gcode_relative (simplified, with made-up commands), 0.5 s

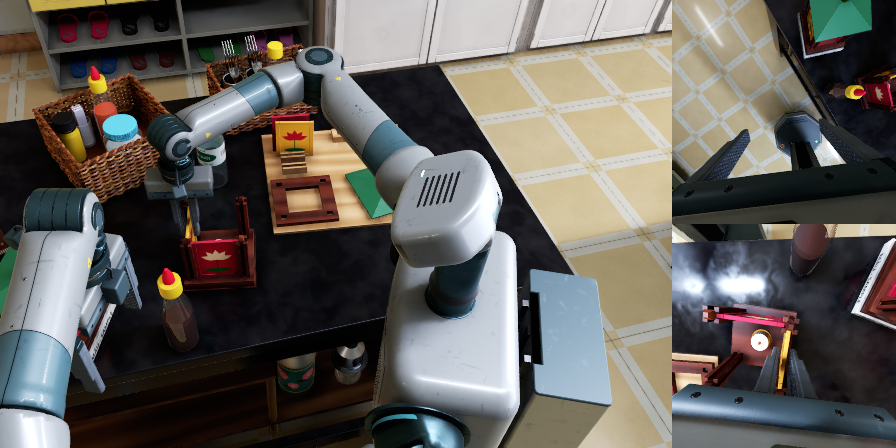R 577 -334 127, 0 0 -100, 97 26 0, 18. L 514 95 378, 0 0 -100, 0 -100 0, 128. Base. Camera 152 528 1188, 8 -66 -75, -99 -17 4

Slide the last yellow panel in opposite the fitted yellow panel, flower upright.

T1 G91 G1 X0.2 Y-0.8 Z20.5 A0.0 B0.0 C0.0 S15.2
